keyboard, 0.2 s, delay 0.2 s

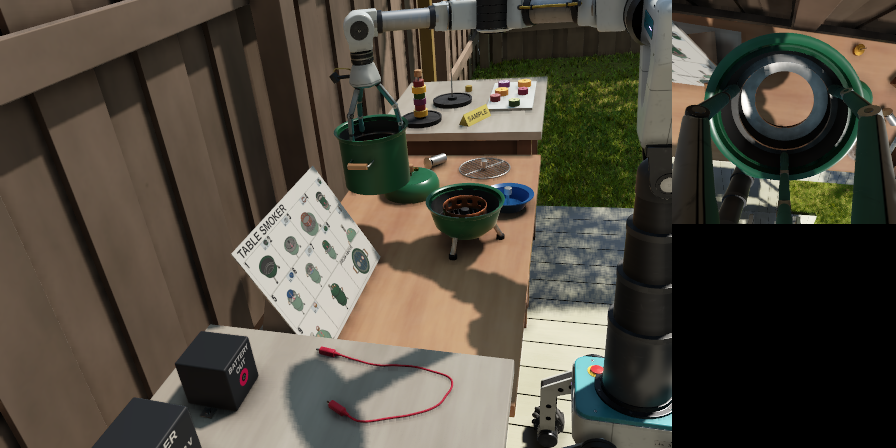R 20 563 1543, 0 100 0, 68 0 74, 151, tips 0 -82 203, 71 41 203, -70 42 203. Base. Camera 1578, -7 47 88, 99 14 0

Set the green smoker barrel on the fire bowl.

> d39 f1 s23 q3 z24
